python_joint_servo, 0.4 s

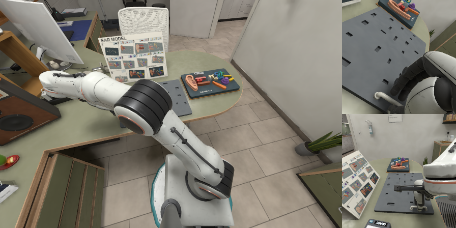R joints -64 36 72 -68 127 97, 397 452 52, 0 0 -100, 23 -97 0, 19, tips 21 46 177, 33 87 178, 9 86 178, -14 57 94, -30 56 85. Torso joints 297. Camera 12 159 601, 56 0 -83, 0 -100 0
arm.servo_j([-1.112, 0.625, 1.254, -1.191, 2.213, 1.690])
arm.gripper.move(0.019)
arm.move_thumb(0.021, 0.046, 0.177)
arm.move_index(0.033, 0.087, 0.178)
arm.move_middle(0.009, 0.086, 0.178)
arm.move_ring(-0.014, 0.057, 0.094)
arm.move_little(-0.030, 0.056, 0.085)
torso.move(0.297)

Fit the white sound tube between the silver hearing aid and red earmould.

arm.servo_j([-1.111, 0.630, 1.262, -1.177, 2.192, 1.708])
arm.gripper.move(0.003)
arm.move_thumb(0.021, 0.056, 0.177)
arm.move_index(0.033, 0.080, 0.178)
arm.move_middle(0.009, 0.079, 0.178)
